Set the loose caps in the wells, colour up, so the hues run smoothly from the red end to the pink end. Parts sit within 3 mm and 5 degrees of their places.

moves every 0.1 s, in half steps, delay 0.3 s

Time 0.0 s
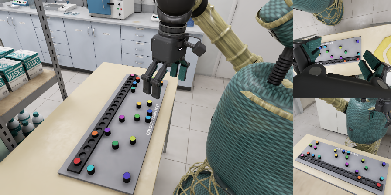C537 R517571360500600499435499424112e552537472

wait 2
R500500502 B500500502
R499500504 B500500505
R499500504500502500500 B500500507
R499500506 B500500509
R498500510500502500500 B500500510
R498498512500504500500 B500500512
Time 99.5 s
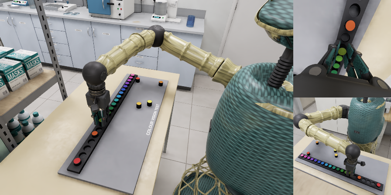C537 R457644396500600501403500523022e515584501

hold
R500500500500500500513
hold
hold
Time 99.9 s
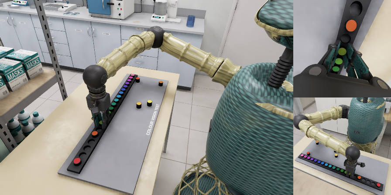C537 R457647396500600501403500523022e515585501

hold
R502498498
R502486498
R504472501e502496500
R516464511e512486512
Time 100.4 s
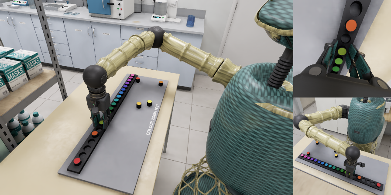C537 R457647396500600500403500523036e515585501

R534464527e525482531
R557474543e539486554
R575488557e548494568
R584498564e557500578
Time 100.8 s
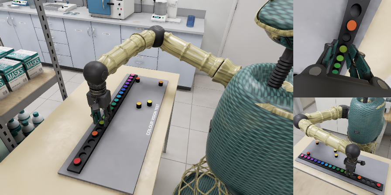C537 R458643396500600501403500523036e516584502

R585500567
R587500567
R587500567
R586500565e570506570
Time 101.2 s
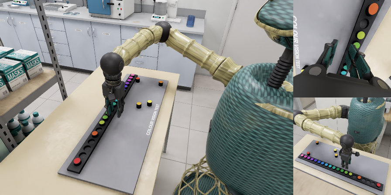C537 R473638408499600500403499523036e526582516

R582500562e569512566
R575500557
R566500549
R553502540
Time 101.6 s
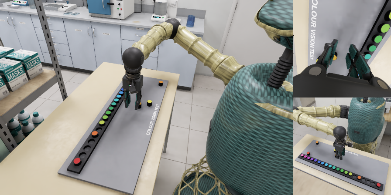C537 R491638423499600500403499523036e541582532

R541506532
R529510522
R516510511
R506506503500500498500
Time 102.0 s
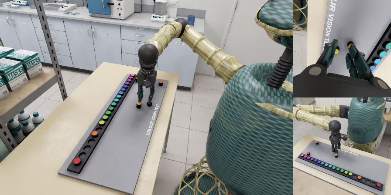C537 R505638433499600501403499523036e554583543

R502502500
hold
hold
R498514500e497514504
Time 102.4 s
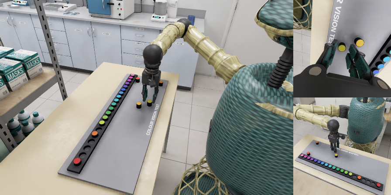C537 R510640437499600501403499523036e558584546

R498528502
R500530502
R500522500500502500464
hold
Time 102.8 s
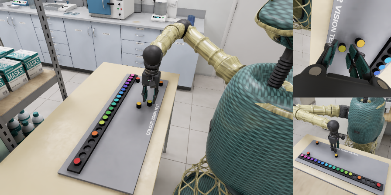C537 R510642437500600501403500523036e558585546

R500502498500500500500
hold
R500498500
hold
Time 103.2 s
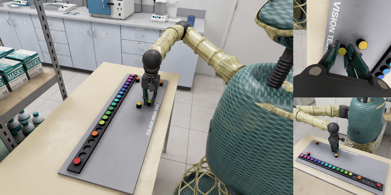C537 R510646437500600501403500524023e558588547

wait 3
R500486498
R499472496
R488458488
R474456475
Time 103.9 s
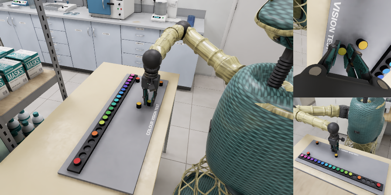C537 R510646437500600501403500524022e558588547

R451468456e447484460
R432484439
R421494430
R420498428
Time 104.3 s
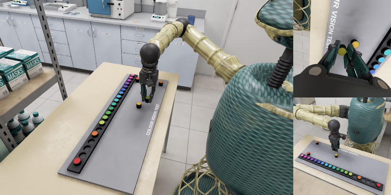C537 R506637434500600501403500524022e556583544

R422500428e426498429
R420502428
R420502428
R420500428
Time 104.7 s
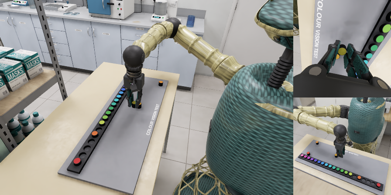C537 R489636419501600501403501524022e539580530

R420500428
R423502433e447506425
R430504438e454510432
R440506448
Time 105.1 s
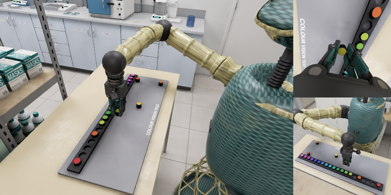C537 R472636403501600501403501524022e525579513

R454514461
R469524472
R482526487
R493520495
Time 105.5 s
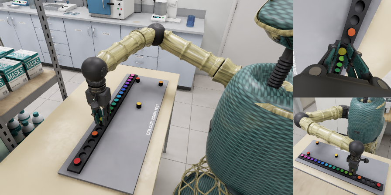C537 R458637391501600501403501524022e514581497

R500510500
hold
hold
hold
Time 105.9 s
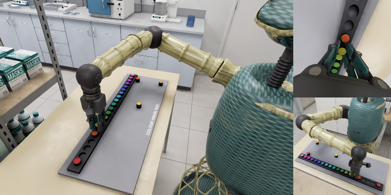C537 R455642388501600500403501524022e511583493

R500506498
R500514498
R500520498
R500520500
R500516500
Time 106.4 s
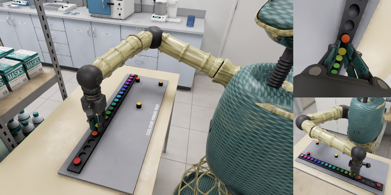C537 R455643388500600500403500524022e511583493

hold
hold
R500500500500500500513
hold
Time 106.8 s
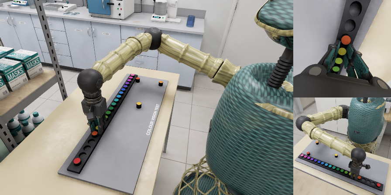C537 R455646388500600500403500524022e511585493

hold
hold
R502498500
R502486500
R502474500
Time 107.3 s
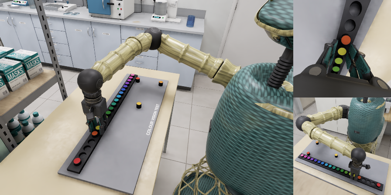C537 R455647388500600500403500524036e511585493

R512464514
R525464531
R541474554e534492557
R554488571e545500576
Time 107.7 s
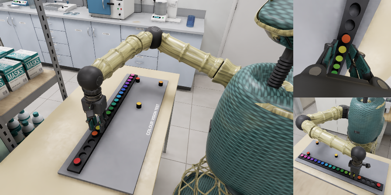C537 R455643388501600500403500524036e511584493

R560498582e553504585
R564500585e559504586
R565500585e564504583
R564500585e568506582
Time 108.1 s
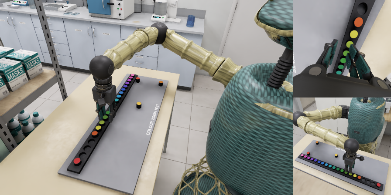C537 R465638401500600500403500523036e518581505

R564500585e571508578
R565500585e575510577
R565500585e580510574
R564500585e584514573
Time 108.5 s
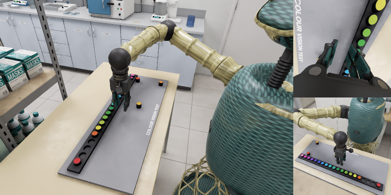C537 R477638417499600500403499523036e532582523

R564500585
R564498585
R564498585500500498500
R565500585e601526559
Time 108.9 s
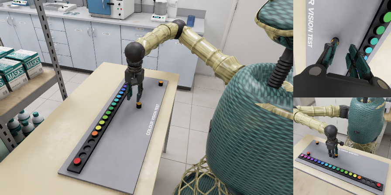C537 R490638436499600500403499524036e549585540

R564500585
R564500585
R562500583
R558500580
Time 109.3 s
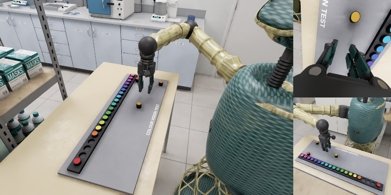C537 R506638457499600500403500524036e570588554

R552498573
R548500562e585526522
R538502550e570526517
R529506540e557522513
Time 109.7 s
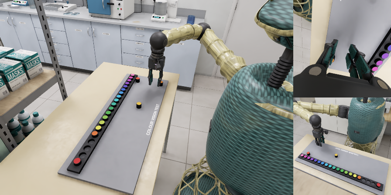C537 R519638474500600500403500524036e594593563

R520508526
R512508514500500500500
R503506505
hold
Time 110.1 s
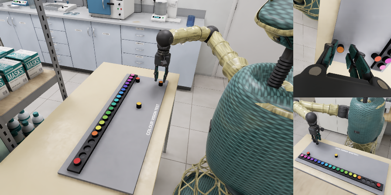C537 R526639485500600500403500524036e610599567

hold
R500498500
hold
hold
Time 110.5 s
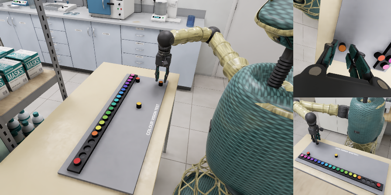C537 R527640486500600500403500524036e613600567

R498514500
R498528500
R500532500
R500524500500500500464
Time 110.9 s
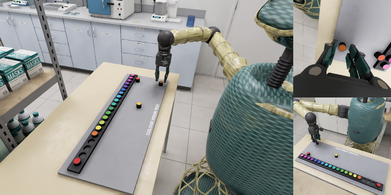C537 R527640486500600500403500524036e614600567

R500512500
hold
R500498498
hold
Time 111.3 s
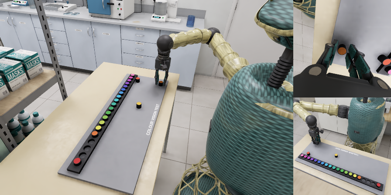C537 R527646486500600500403500524026e614602567

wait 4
R500486500
R499470496
R489456482
R478454465
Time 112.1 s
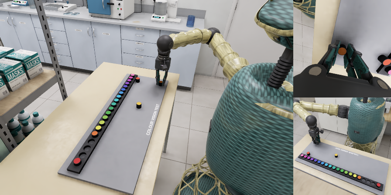C537 R527646486500600500403500524022e614602567

R460466442e416468482
R448484421e391472476
R440496409
R438500407500500500500
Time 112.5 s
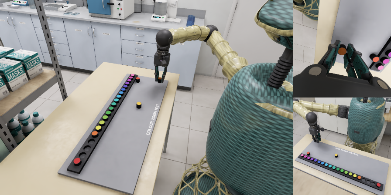C537 R525638483500600500403500524022e609597566

R440500407
R438500407e388476449
R438500407e390484445
R438502407
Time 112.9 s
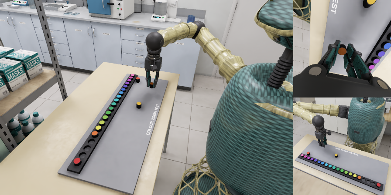C537 R511636462501600501403500524022e584590559

R438500407500500502500
R438500405
R436500407e408486426
R436500407e412492425
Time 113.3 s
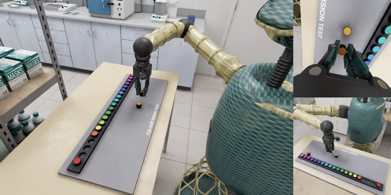C537 R498636442501600501403501524022e560585547

R438500409e419492422
R438500407e424492419
R438500407e428494415
R436502407e431496412
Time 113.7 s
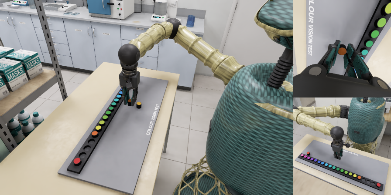C537 R486636424501600501403501523022e540581531

R436502407500500502500e435498411
R438500409
R438500409
R439500413
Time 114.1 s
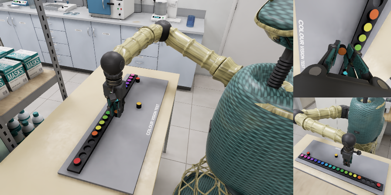C537 R473636404501600501403501523022e524580512

R444502420
R452504432
R463514448
R472522464
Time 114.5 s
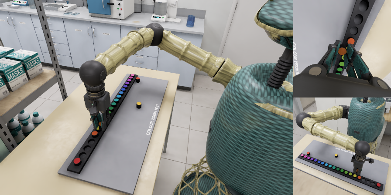C537 R460636384501600501403501523022e512579491

R483524483e487520481
R493520493500500502500
R498512500
R500504500
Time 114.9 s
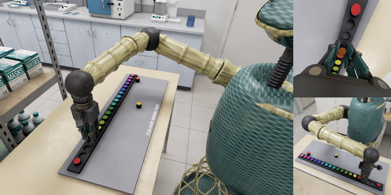C537 R451640372501600501403501523022e506580478

hold
hold
R500502502
R502504502
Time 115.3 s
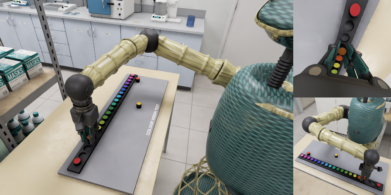C537 R451642371500600500403500523022e505582478

R502510502
R500516502
R500518500
R500514500
R500508500
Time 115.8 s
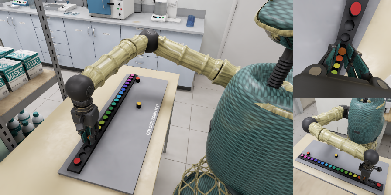C537 R451643372500600500403500523022e505583478

hold
hold
R500502500500500500513
hold
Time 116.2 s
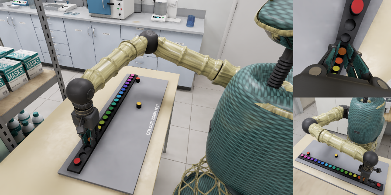C537 R451646372500600500403500523022e505584478

hold
hold
R502492498
R502482498
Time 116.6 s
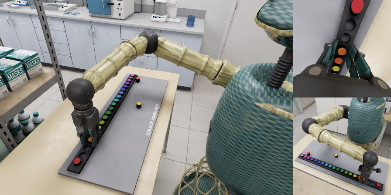C537 R451647372500600500403500523036e505585478

R501470504
R503462515
R507468528
R508484534
R506502532
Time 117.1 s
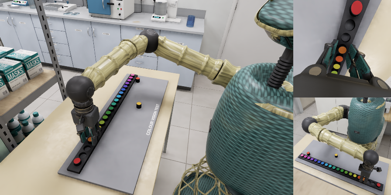C537 R451643372500600500403500523036e505583478

R505512519
R502510509
hold
hold
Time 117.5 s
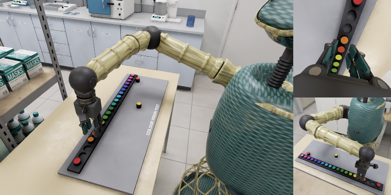C537 R452639378500600500403500523036e508581484

R500500500
hold
R500508500
R500520500
R500528502
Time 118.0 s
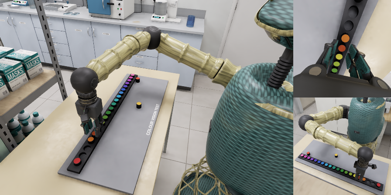C537 R453641380500600500403500523036e508581485

R502526502
R502516500500500500464
hold
hold
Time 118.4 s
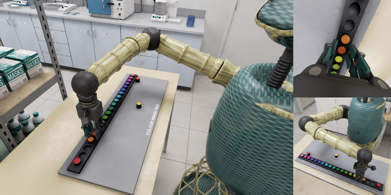C537 R453645380500600500403500523036e508583486

hold
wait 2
R500490500
R500480500
R500470500e502492500
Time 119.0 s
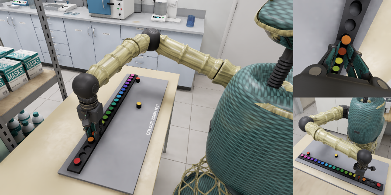C537 R453646380500600500403500523023e508584486

R499466496
R495464481
R491468460
R486482443
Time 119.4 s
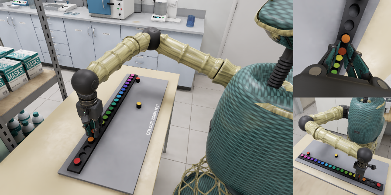C537 R453643380500600500403500523023e508583486

R486498434
R486514444
R491524462
R495526481
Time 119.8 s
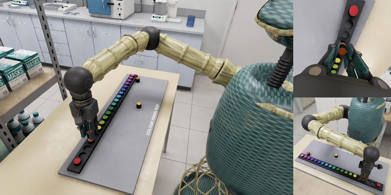C537 R451637370500600500403500523023e506579478

R499520492
R500510498
hold
R500500500
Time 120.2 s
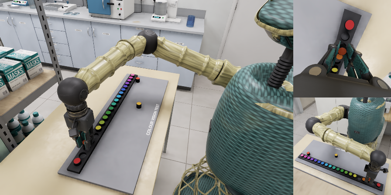C537 R449641363500600501403500523023e503581470

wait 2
R500508500
R502516500
R502520500
R500520500
